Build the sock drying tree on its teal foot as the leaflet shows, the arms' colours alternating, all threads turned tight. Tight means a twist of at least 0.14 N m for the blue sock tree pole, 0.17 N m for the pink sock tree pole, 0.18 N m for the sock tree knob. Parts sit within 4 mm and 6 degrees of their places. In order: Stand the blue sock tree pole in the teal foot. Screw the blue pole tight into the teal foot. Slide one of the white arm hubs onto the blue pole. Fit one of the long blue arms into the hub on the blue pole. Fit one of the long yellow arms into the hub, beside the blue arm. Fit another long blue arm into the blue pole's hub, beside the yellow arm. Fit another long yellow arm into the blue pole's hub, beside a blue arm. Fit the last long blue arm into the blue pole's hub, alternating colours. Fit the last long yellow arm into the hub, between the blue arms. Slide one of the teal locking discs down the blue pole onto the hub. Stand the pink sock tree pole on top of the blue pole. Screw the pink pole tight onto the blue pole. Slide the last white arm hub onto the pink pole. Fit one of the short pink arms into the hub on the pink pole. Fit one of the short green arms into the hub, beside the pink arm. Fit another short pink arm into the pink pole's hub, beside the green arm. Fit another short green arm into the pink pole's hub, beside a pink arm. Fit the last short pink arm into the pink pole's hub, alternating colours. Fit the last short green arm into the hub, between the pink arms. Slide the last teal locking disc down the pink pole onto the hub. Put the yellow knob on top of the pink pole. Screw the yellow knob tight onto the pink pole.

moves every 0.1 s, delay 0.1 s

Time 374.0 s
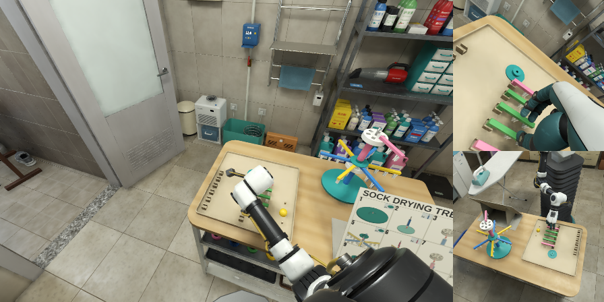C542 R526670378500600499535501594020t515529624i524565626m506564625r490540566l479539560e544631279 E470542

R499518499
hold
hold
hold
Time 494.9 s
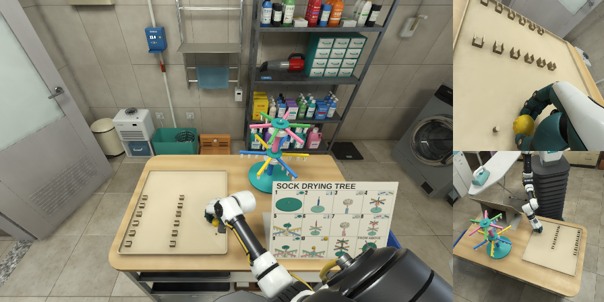C542 R484690358500600500414500551025t515526624i524566626m506566625r490540564l479539558e532634273 E470542

Rr500500497l501501497
Rt501512497i499492498m500493498r500500497
hold
Rt500513497r500501497l500500498
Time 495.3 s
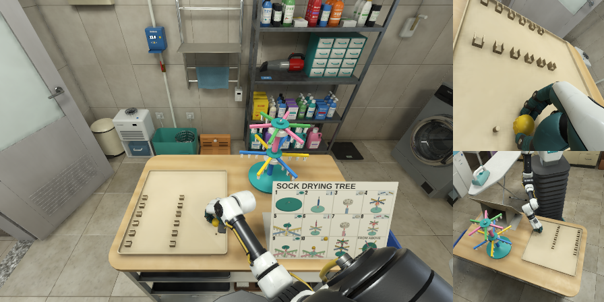C542 R484690358500600500414500551024t515526624i524565625m506565625r490540560l479540555e532634273 E470542

Rl500500498
Rt501514497r500501498l500500498
R499495499m500493497r499501498l500501499
R499488499l500501499
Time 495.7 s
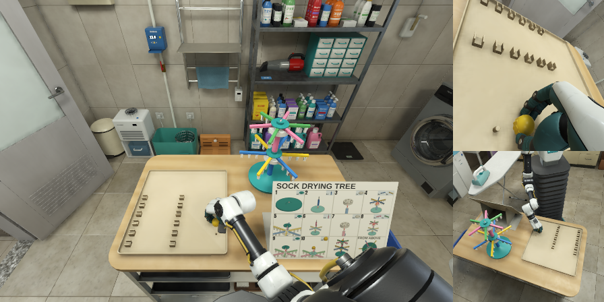C542 R484690358500600500414500551024t515526624i524565626m506565625r490541558l479540552e532634273 E470542

R500475501t501515496r500501499
R502458503r500501499l500501499
R508449510
R517447520
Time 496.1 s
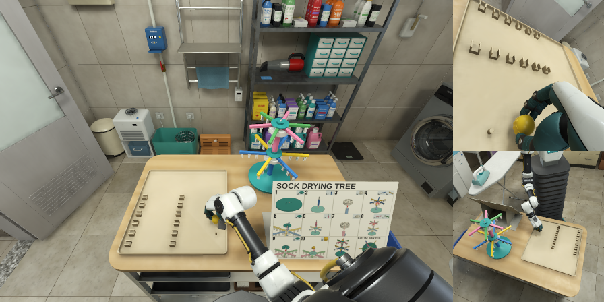C542 R484679359500600500414500552024t515526624i524565626m506565625r490542556l478542551e535634275 E470542

R524452529t501516496i499491497m500492497r500501500
R528453533
R528454534
R528453533500501500500
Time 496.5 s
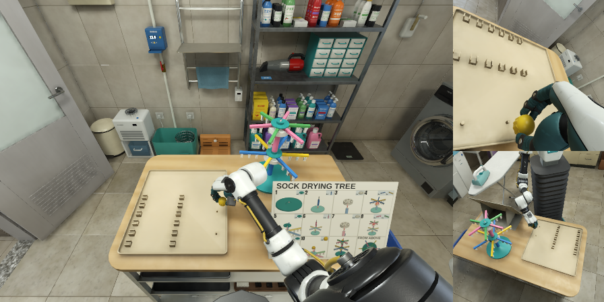C542 R494661369500600500414500551024t515526624i524565625m506565625r490543556l478542551e547628289 E470542

R527453532
R527453532
R527453533
R528453533
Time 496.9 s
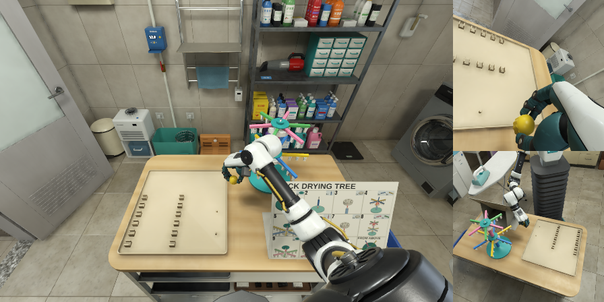C542 R503645380500600500415500552024t515526624i525565625m506565625r490543556l478542551e555620300 E470542

R528454533500501500500
R528454533
R527454532
R527453532
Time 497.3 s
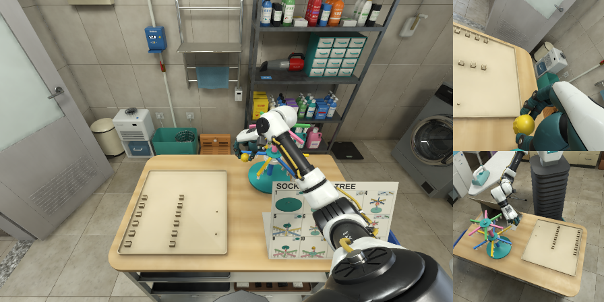C542 R514628393500600500415500553024t515526624i525565625m506565625r490543556l478542551e561607312 E470542

R527453532
R528452533
R528453533500501499500
R528453533
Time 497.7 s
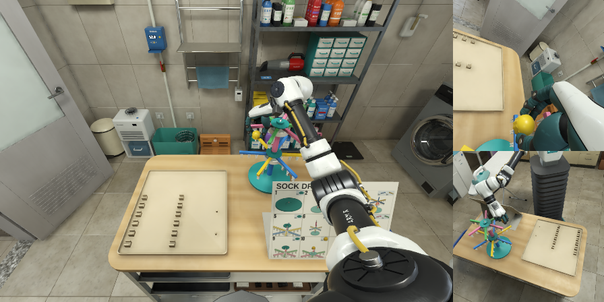C542 R525611406500600500415500553024t515526624i525565625m506565625r490543556l478542551e558594324 E470542

R525456530
R522461525501501500500
R515472516t502517496
R507484507
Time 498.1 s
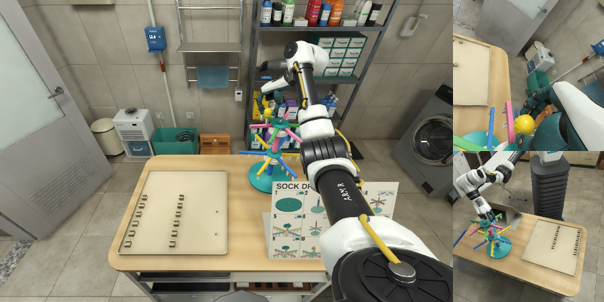C542 R536595418500600499416500554024t515526624i525565625m506565625r490543556l478542551e549576335 E470542

hold
R500498498
hold
hold
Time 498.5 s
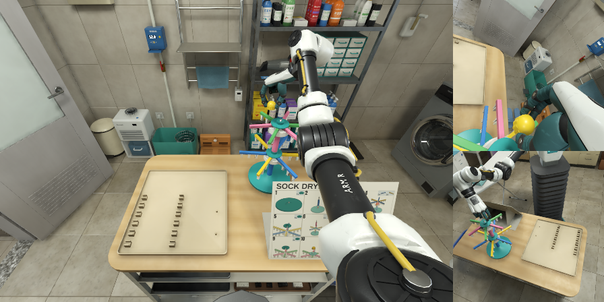C542 R538591421500600500416500554024t515526624i525565625m506565625r490543556l478542551e547571337 E470542

hold
R499498497
R499498496
hold
hold
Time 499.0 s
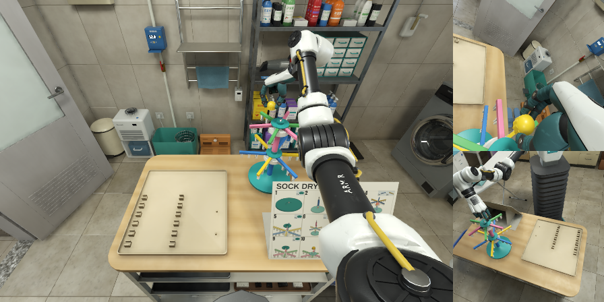C542 R538591421500600500416500554024t515526624i525565625m506565625r490543556l478542551e547571337 E470542

R500497497500499500500
hold
hold
B498497502
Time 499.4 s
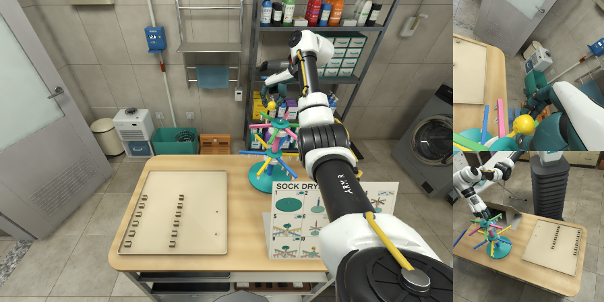C542 R538591420500600500416500554024t515526624i525565625m506565625r490543556l478542551e547571337 E470542

B494491506
B489483510
B485478514
B481473517
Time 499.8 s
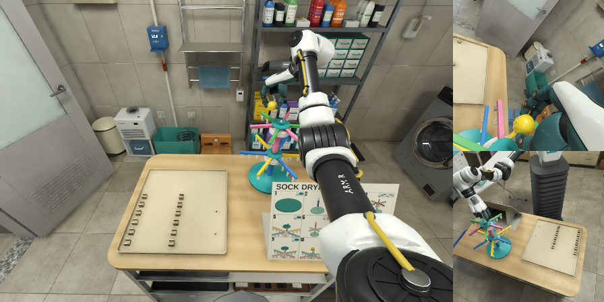C542 R539591420501600500416501554024t515526624i525565625m506565625r490543556l478542551e551571337 E470542

B479469519
B479468520
B479468521
B480469520
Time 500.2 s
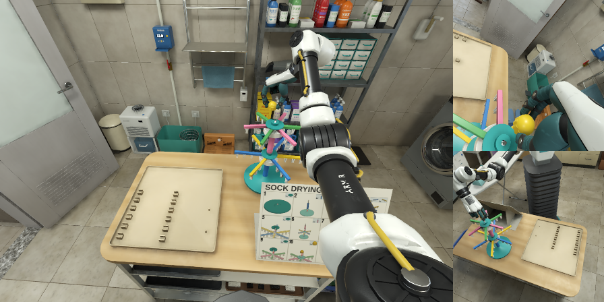C542 R538591420500600500416500554024t515526624i525565625m506565625r490543556l478542551e547571337 E470542

R497498498 B481472518
B484476515
B487481512
B492487508
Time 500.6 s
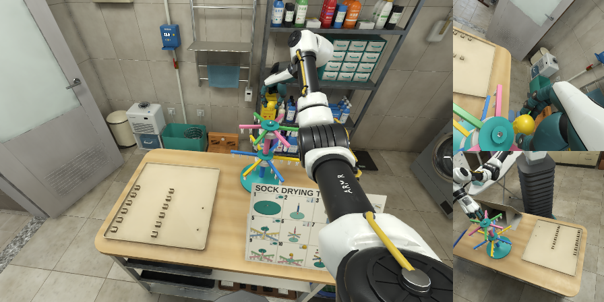C542 R537591420500600500416500554024t515526624i525565625m506565625r490543556l478542551e546571337 E470542

hold
hold
hold
hold
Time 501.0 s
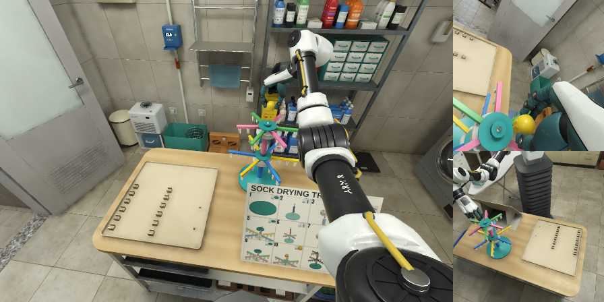C542 R537591420500600500416500554024t515526624i525565625m506565625r490543556l478542551e546571337 E470542

hold
hold
Rt503517495
hold
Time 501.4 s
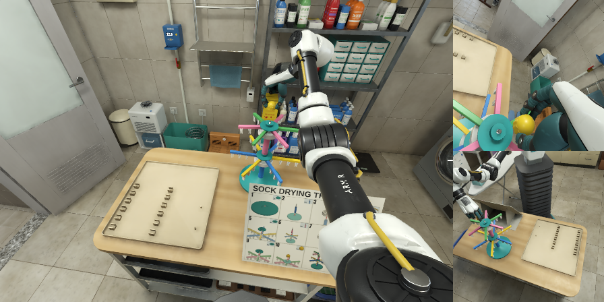C542 R538591420500600500416500554024t515526624i525565625m506565625r490543556l478542551e547571337 E470542

hold
R498507490
R498517483
R499523483
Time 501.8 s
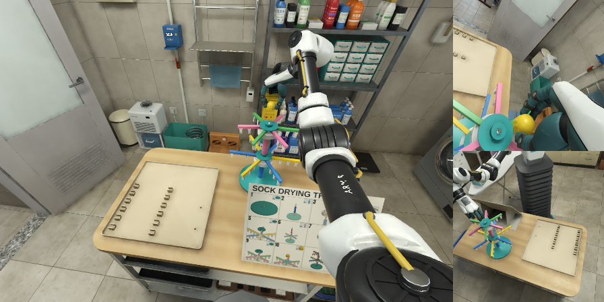C542 R538592420500600500416500554024t516527624i525565625m506565625r490543556l478542551e548573336 E470542

R499520490
R499512496
hold
Rt500516496
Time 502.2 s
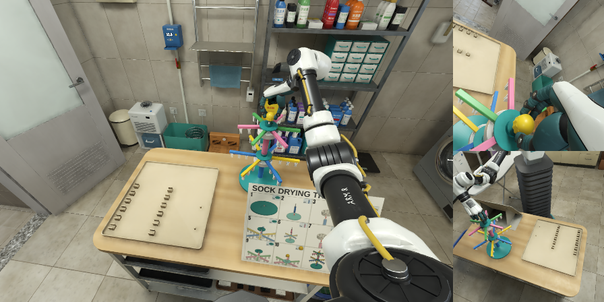C542 R537600416500600500416500554024t516527624i525565625m506565625r490543556l478542551e553581332 E470542

hold
hold
R500502497
R500505498
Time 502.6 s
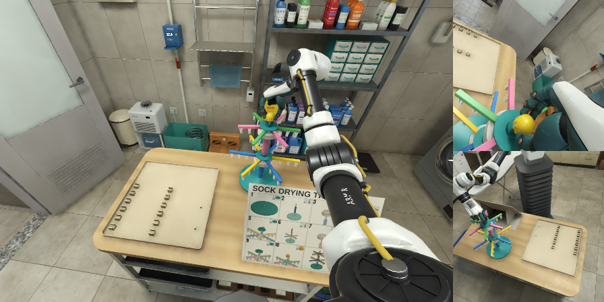C542 R537600416500600500416500554024t516527624i525565625m506565625r490543556l478542551e554581332 E470542

R500508498
R499507498
R499504498
hold
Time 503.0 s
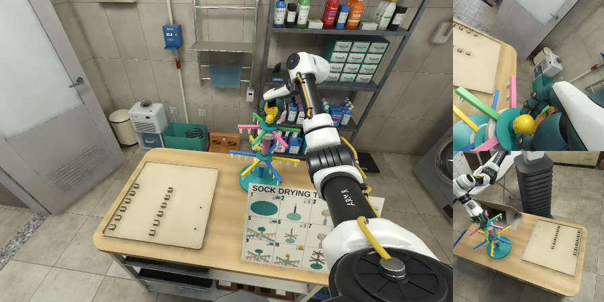C542 R537603416500600500416500554023t515527624i525565625m506565625r490543556l478542551e554583331 E470542

hold
hold
R500499499500519500500
R500499499500538500500
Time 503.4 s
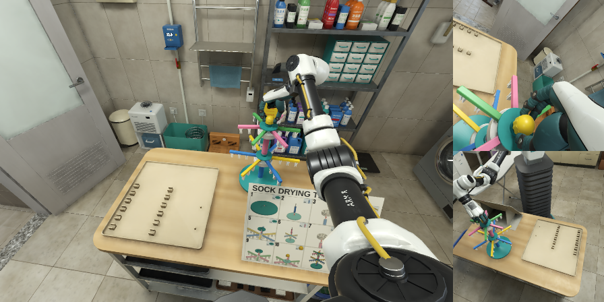C542 R537604416500600500416500554024t515526624i525564625m506565625r490543556l478542551e554583331 E470542

R500499498500551500500
R499499499500555500500
R499499499500558499500
R498499499500560499500
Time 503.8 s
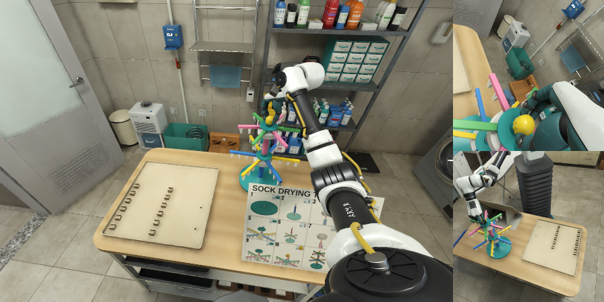C542 R537604416500600500458500591024t515526624i525564625m506565625r490543556l478542551e557593325 E470542

R498499499500560499500
R499499499500560500500
R499499499500562499500t502518495i498493499
R499499499500561499500
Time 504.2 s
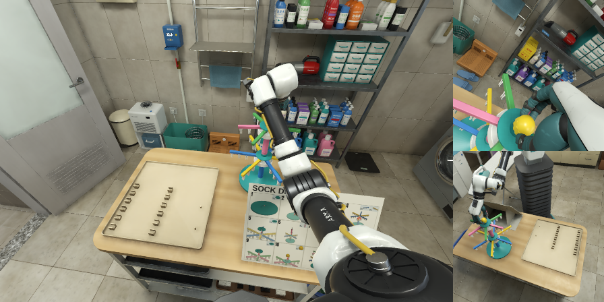C542 R538604416499600500535500594024t514526624i525564625m506565625r490543556l478542551e540599326 E470542

R498499499499558499500
R498498499500552499500
R498498499500547499500
R499498498500532499500
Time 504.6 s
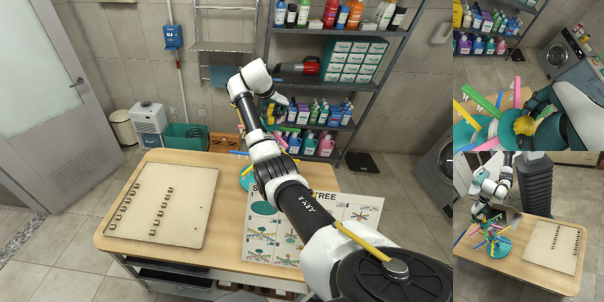C542 R538604416499600500590501544024t514526624i524564626m506565625r490543556l478542551e522589332 E470542

R499498498500516499500t505518495i499493498
hold
hold
R498498499500500501500
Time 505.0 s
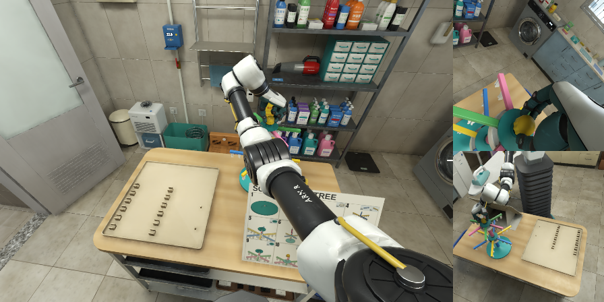C542 R538604416501600500599499516024t514526624i524564626m506565625r490543556l478542551e518581335 E470542

Rt503512497i499495498m499494498
R498498499500497501500t501504500i500498500m500498500
R499498498500491500500t500499500i500501500m500501500
R499499498500476500500t500497500i500503500m501503500
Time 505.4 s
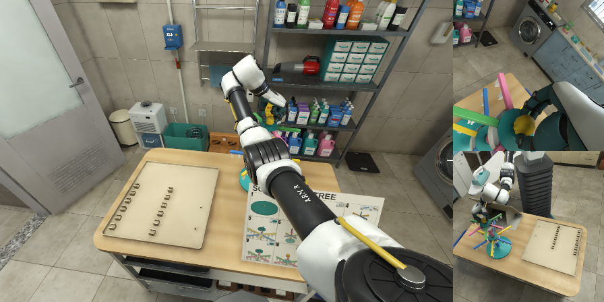C542 R538604416500600500598500517024t515526624i525565626m506566625r490543556l478542551e517581335 E470542

R499499498500463500500t500496500i500504500m500504500
R500498498500453501500t500497500
R500497498501449501500t500499500i500504500r500499502l500499501
R500497498501447501500t500501500i499502500r500498503l500498504
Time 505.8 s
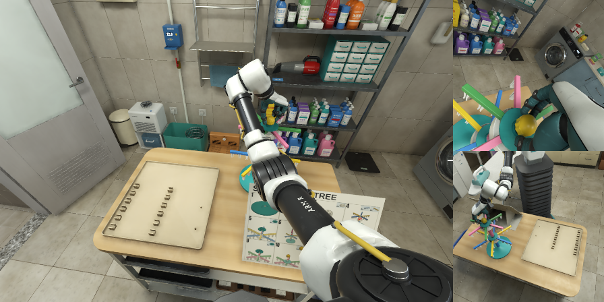C542 R538604416500600499582500557032t514522625i525569626m506570625r490543556l478542551e525593330 E470542

R500497498500446500500r500497504l501497504
R500497498500445500500r500499506l501499505
R499497498500445501500r500500504
R499498498500445501500r500500504l500500503
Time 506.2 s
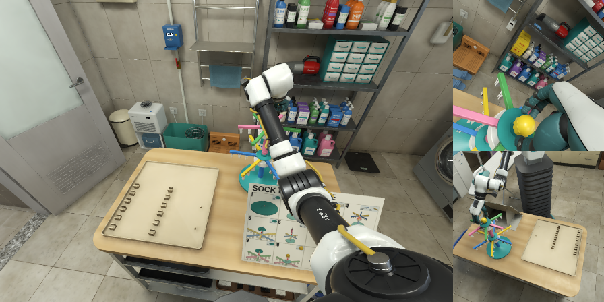C542 R538604416501600500526500597033t515523625i524571626m506570625r490540561l479539555e542599326 E470542

R499497499500446501500
R500497499500446501500r500500502l500500502
R500497499500447502500
R500497499500450502500r500500501
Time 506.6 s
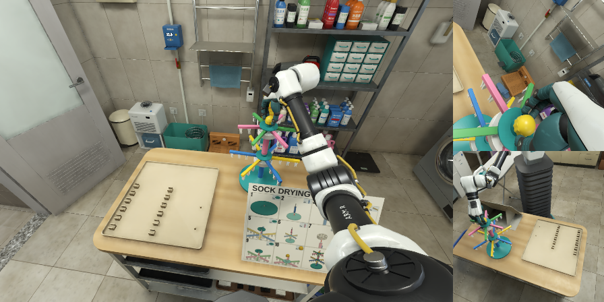C542 R537604416502600500455501589033t515523625i524571626m506570625r490541565l478539559e557593325 E470542

R500497499500455502500
R499497499500461501500
R498498498500476501500
hold
